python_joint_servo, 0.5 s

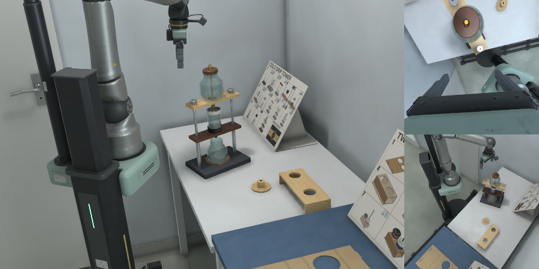R joints -10 -8 -27 118 0 73 45, 350 -98 449, -4 8 -100, -88 -48 0, 110. Torso joints 549. Base. Camera -1237 -926 954, 82 40 -41, 40 -91 -9
arm.servo_j([-0.181, -0.147, -0.473, 2.055, -0.006, 1.281, 0.786])
arm.gripper.move(0.110)
torso.move(0.549)
base.move(0.000, 0.000, 0.000)

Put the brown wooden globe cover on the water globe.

finish()
